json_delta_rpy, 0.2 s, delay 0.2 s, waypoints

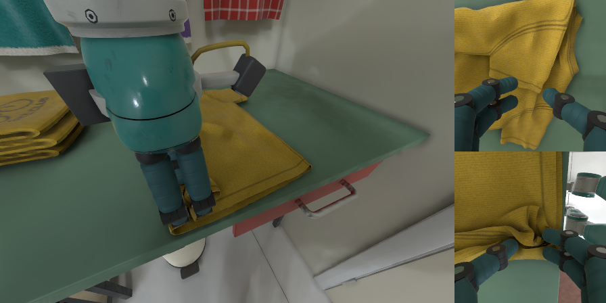R 305 0 890, 1 0 -100, -99 -16 -1, 27, tips 0 -22 146, 12 21 147, -12 21 147. L 584 1 965, 13 2 -99, 98 13 13, 27, tips 0 23 145, 12 -22 146, -12 -21 146. Base. Head -15 42. Camera 189 -22 1044, 72 -19 -67, -26 -97 0

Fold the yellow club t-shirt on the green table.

{"right": {"position": {"x": 6.7, "y": -32.9, "z": 5.0}, "rotation": {"roll": 0.3, "pitch": 0.3, "yaw": 0.0}, "thumb": {"thumb_x": 0.0, "thumb_y": 0.2, "thumb_z": -0.4}, "index": {"index_x": 0.0, "index_y": 0.3, "index_z": 0.0}, "middle": {"middle_x": 0.0, "middle_y": 0.3, "middle_z": 0.0}}, "left": {"position": {"x": 0.3, "y": 0.9, "z": -1.0}, "rotation": {"roll": 0.1, "pitch": -0.2, "yaw": 0.0}, "grip": 0.22, "thumb": {"thumb_x": 0.0, "thumb_y": 0.0, "thumb_z": 0.1}, "index": {"index_x": 0.0, "index_y": -1.1, "index_z": 0.4}, "middle": {"middle_x": 0.0, "middle_y": 0.1, "middle_z": 0.1}}, "base": {"forward": -0.1, "left": 0.1, "turn_left": 0.0}, "head": {"pan": 0.0, "tilt": -0.2}}
